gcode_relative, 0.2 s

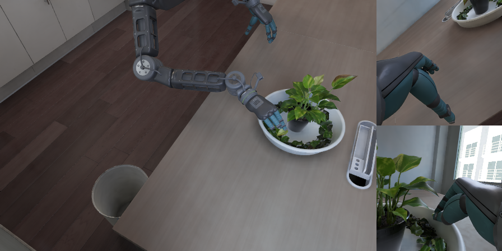R 709 -472 838, 76 -5 -65, 46 -66 59, 0, tips 15 39 124, 17 52 126, 6 44 70, -10 40 63. L 459 -17 854, 0 -2 -100, -99 10 0, 96, tips 15 12 123, 21 -106 124, 4 -106 125, -13 -107 122. Base. Camera 743 -1125 1558, -34 55 -77, 87 49 -4

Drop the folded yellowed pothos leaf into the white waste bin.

T1 G91 G1 X-13.1 Y-5.6 Z22.0 A3.1 B-0.3 C-0.8 S0.0
